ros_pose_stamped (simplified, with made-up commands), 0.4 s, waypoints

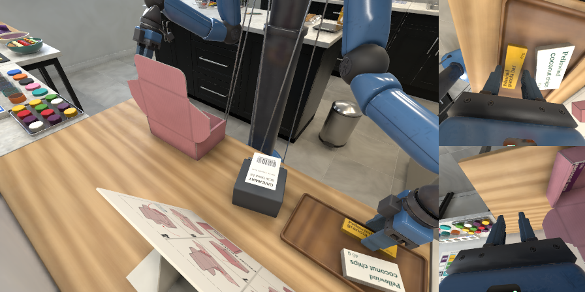R 387 -325 983, 48 -1 -88, 0 100 -1, 30. L 440 533 833, 0 -18 -98, 100 1 0, 43. Base. Camera 826 381 1293, -59 -44 -68, -62 79 2
right_pose: {position: {x: 0.3868, y: -0.3249, z: 0.9828}, orientation: {x: -0.002, y: 0.969, z: -0.006, w: 0.246}}
right_gripper: {position: 0.0299}
left_pose: {position: {x: 0.4403, y: 0.5331, z: 0.8332}, orientation: {x: 0.700, y: 0.709, z: -0.063, w: 0.062}}
left_gripper: {position: 0.0431}
base: {forward: 0.0000, left: 0.0000, turn_left: 0.000}

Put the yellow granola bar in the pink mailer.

right_pose: {position: {x: 0.3869, y: -0.3250, z: 0.9833}, orientation: {x: -0.003, y: 0.969, z: -0.006, w: 0.245}}
left_pose: {position: {x: 0.4503, y: 0.5333, z: 0.8272}, orientation: {x: 0.696, y: 0.712, z: -0.062, w: 0.062}}
left_gripper: {position: 0.0432}
base: {forward: 0.0001, left: 0.0002, turn_left: 0.000}
